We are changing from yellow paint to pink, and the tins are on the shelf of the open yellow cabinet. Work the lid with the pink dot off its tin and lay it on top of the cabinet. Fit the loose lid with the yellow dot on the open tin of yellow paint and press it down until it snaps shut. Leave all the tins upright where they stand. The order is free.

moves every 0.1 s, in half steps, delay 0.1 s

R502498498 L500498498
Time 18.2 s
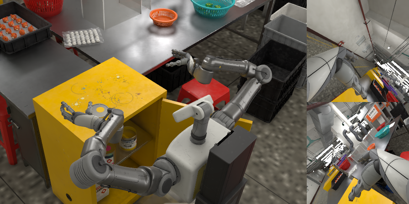C541 R534785665406515530530499595104t509490633i525612635m507613635r489613631e653795647 L424781561464507593593513535104t509510633i525388635m507387635r489387631e454752447

R502496498 L500496498
R502492498e500490500 L502492498e500492502
R500484496e500482500 L502484498e500484502
R500476496e500474500 L502476496e500474502
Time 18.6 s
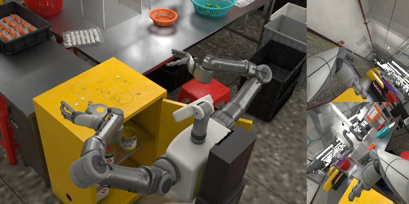C541 R534782665406515530530499595104t509490633i525612635m507613635r489613631e653794647 L424778561464507593593513535104t509510633i525388635m507387635r489387631e454750447

R502468498e500468500 L500470496e500468502
R502462498e500462500 L500462498e498462502
R502456498e500456500 L502456498e500458502
R500450498e500452498 L502450498e500456500
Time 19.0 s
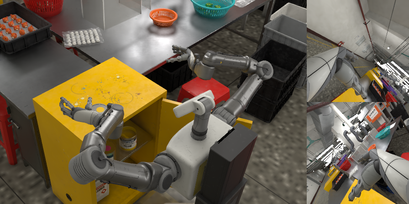C541 R534775665406515530530499595104t509490633i525612635m507613635r489613631e653786647 L424772561464507593593513535104t509510633i525388635m507387635r489387631e454743447

R502444498e500448498 L500444498e502456496
R502446498e500450498 L500446498e502456498
R502452498e500454500 L502454496e500456500
R500454498e500454500 L502456496e500456502
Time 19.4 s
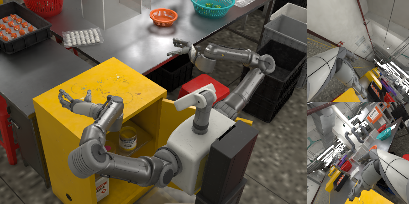C541 R534764665406515530530499595104t509490633i525612635m507613635r489613631e653776647 L424760561464507593593513535104t509510633i525388635m507387635r489387631e454734446

R500454498e500454500 L500456498e500456502
R502458498e500456500 L500458498e500456504
R502458498e500456500 L502458498e498456504
R502454496e500454500 L502456498e500456502
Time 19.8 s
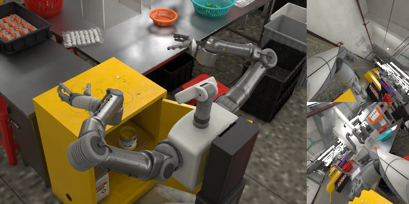C541 R534755665406515530530499595104t509490633i525612635m507613635r489613631e653767647 L424751561464507593593513535104t509510633i525388635m507387635r489387631e454725446

R502454496e500456500 L500456496e500458502
R502458498e500456500 L500458496e500456502
R500456498e500454500 L502456496e500454502
R500456498e500454500 L502456498e500454504
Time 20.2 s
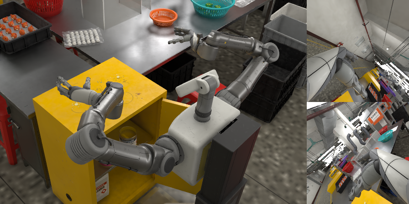C541 R534747665406515530530499595104t509490633i525612635m507613635r489613631e653758647 L424743561464507593593513535104t509510633i525388635m507387635r489387631e454716446

R502452498e500454498 L500452498e500456502
R502454498e500456498 L500454498e500456502
R502456496e500456500 L502456496e500456502
R502454496e500454500 L502456496e500456502
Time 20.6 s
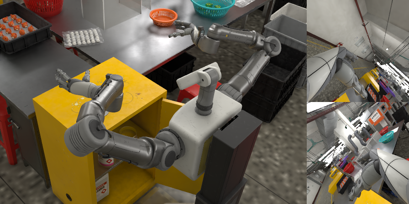C541 R534738665406515530530499595104t509490633i525612635m507613635r489613631e653749647 L424734561464507593593513535104t509510633i525388635m507387635r489387631e455707446

R502454498e500454498 L500454498e498456502
R502456498e500454500 L500456498e498456504
R502456498e500454500 L502456498e500454504
R500454498e500452500 L502454498e502454502
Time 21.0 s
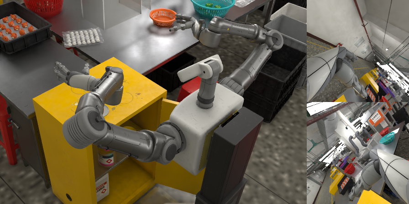C541 R534729665406515530530499595104t509490633i525612635m507613635r489613631e653740647 L424725561464507593593513535104t509510633i525388635m507387635r489387631e454698446

R502456498e500454500 L502456496e500456502
R502454496e500456500 L500456496e500456502
R502454496e500454500 L500454496e500456502
R500454496e500454500 L502454498e500456502
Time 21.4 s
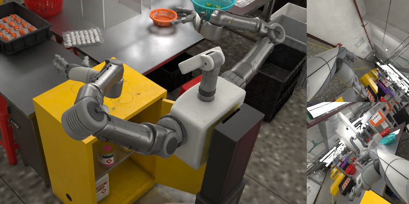C541 R534718665406515530530499595104t509490633i525612635m507613635r489613631e653731647 L424714561464507593593513535104t509510633i525388635m507387635r489387631e454688446

R502456498e500456500 L502456498e500456502
R502458498e500458500 L502460498e500456504
R502456498e500456500 L500456496e500458502
R502456496e500454500 L500456496e498458502
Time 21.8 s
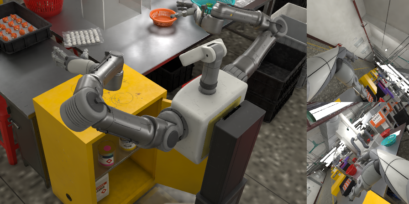C541 R534711665406515530530499595104t509490633i525612635m507613635r489613631e653722647 L424707561464507593593513535104t509510633i525388635m507387635r489387631e454680446

R502456496e500454500 L500456496e498456502
R502454496e500454500 L502456496e500454504
R502454498e500452498 L502454498e500454504
R502456498e500454500 L502456498e500454504
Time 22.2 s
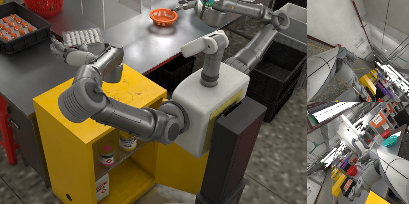C541 R534700665406515530530499595104t509490633i525612635m507613635r489613631e653713647 L424696561464507593593513535104t509510633i525388635m507387635r489387631e454670446

R502464498e500458500 L502462498e498454506
R500470498e500466502 L502470496e498458508
R500478496e500474500 L500478496e500470506
R502484496e500484500 L500486498e500484504
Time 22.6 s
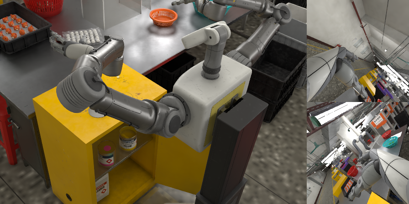C541 R534695665406515530530499595104t509490633i525612635m507613635r489613631e653706647 L424691561464507593593513535104t509510633i525388635m507387635r489387631e454662447

hold
hold
hold
Rt500499500i500502499
Rt499492497i500511495m500506497r500503499
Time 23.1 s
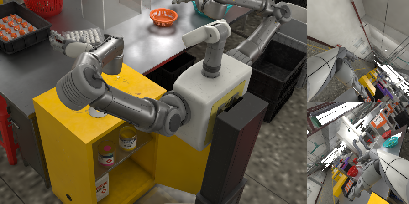C541 R534695665406515530530499595104t509490633i525612635m507613635r489613631e653705647 L424691561464507593593513535104t509510633i525388635m507387635r489387631e454662447

Rt498482491i500518490m500512492r500510495
Rt497476486i500524483m500520485r500519487
Rt498478485i500520484m500520484r500527479
Ri500510489m500519484r500519484
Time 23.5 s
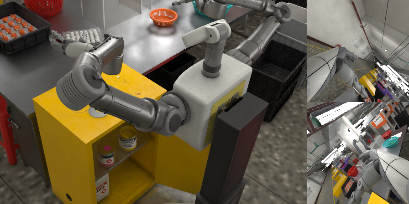C541 R534695665406515530530499595104t507474626i525633622m507628625r489627623e653705647 L424691561464507593593513535104t509510633i525388635m507387635r489387631e454662447

Ri500506492r500509491
Rt500496496m500506495r500504496
Ri500503497
Rr500502498
